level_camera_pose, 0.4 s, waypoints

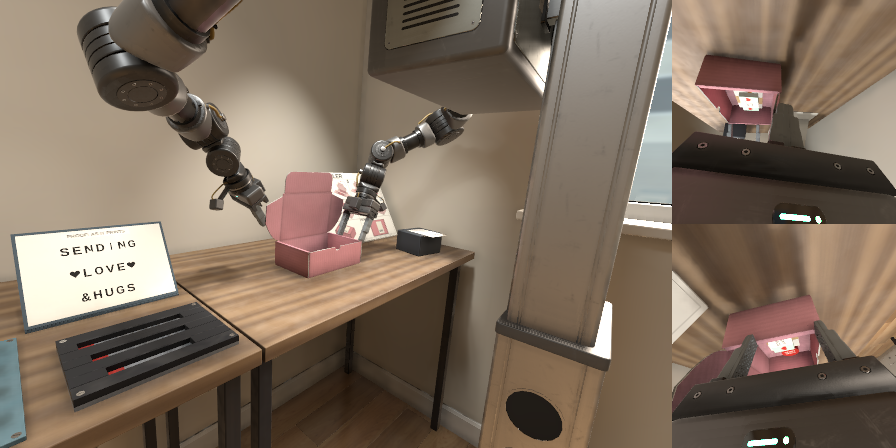R 60 218 973, -31 90 -32, 72 0 -69, 81. L -193 161 837, 31 80 51, -71 -16 68, 0. Base. Camera 299, 1 19 98, 100 -5 0
R515554493469590468572500431081 L452540459531580551429484568000 B500500500

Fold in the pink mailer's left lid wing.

R515558493471591469572500431080 L460543455532576557430478568000 B500500501
